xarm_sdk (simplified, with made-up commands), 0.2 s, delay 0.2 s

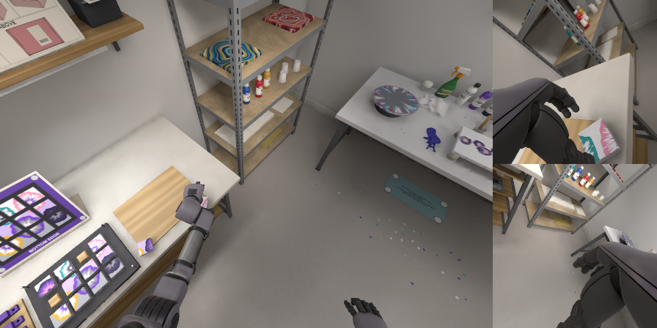R 214 -319 182, 0 -16 -99, 98 18 -3, 96, tips 15 -12 123, 26 105 124, 5 106 125, -16 106 122, -40 102 103. L 548 301 75, 8 15 -98, -98 -19 -11, 65, tips 15 -6 124, 24 -86 125, 5 -86 125, -11 -40 66, -27 -38 59. Base. Camera 228 14 956, 52 11 -85, 21 -98 0
right.set_servo_cartesian([213.6, -318.9, 181.7, -178.3, 9.2, 100.7])
right.set_gripper_position(850)
right.move_thumb(15.1, -12.1, 123.1)
right.move_index(25.9, 105.4, 124.4)
right.move_middle(5.0, 106.3, 125.3)
right.move_ring(-16.1, 106.2, 121.7)
right.move_little(-39.7, 102.0, 103.2)
left.set_servo_cartesian([547.8, 301.2, 75.0, -173.4, 7.8, -78.1])
left.set_gripper_position(573)
left.move_thumb(14.9, -6.5, 124.4)
left.move_index(24.1, -86.1, 125.4)
left.move_middle(5.0, -86.3, 125.3)
left.move_ring(-11.3, -40.4, 65.8)
left.move_little(-27.0, -37.5, 59.3)
base.move(0.0, 0.0, 0.0)

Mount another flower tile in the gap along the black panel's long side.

right.set_servo_cartesian([213.4, -318.6, 181.6, -178.3, 9.1, 100.7])
right.move_thumb(15.0, -12.0, 123.1)
right.move_ring(-16.1, 106.2, 121.8)
left.set_servo_cartesian([549.0, 299.7, 64.2, -173.3, 7.5, -78.2])
left.set_gripper_position(574)
left.move_thumb(14.8, -6.3, 124.5)
left.move_index(23.6, -86.3, 125.4)
left.move_middle(5.0, -86.5, 125.3)
left.move_ring(-11.6, -40.7, 65.1)
left.move_little(-27.2, -37.7, 58.9)
base.move(0.2, 0.1, 0.0)
